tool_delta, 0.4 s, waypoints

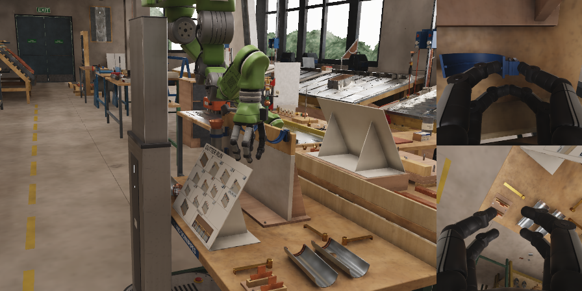R 88 288 1138, 0 100 0, 54 0 84, 33, tips 18 -24 146, 18 25 147, -18 24 147, -18 -24 146. L 230 602 2086, -22 97 5, -33 -12 94, 20, tips 18 17 146, 18 -19 146, -18 -4 141, -18 5 141. Base. Camera 647, 0 22 97, 100 -2 0

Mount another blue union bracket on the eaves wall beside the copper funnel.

R500500500500500500499t500500500i500501500m500500500r500501500 L510507445500512502485t500462477i500551462m500536472r500463472 B500500500
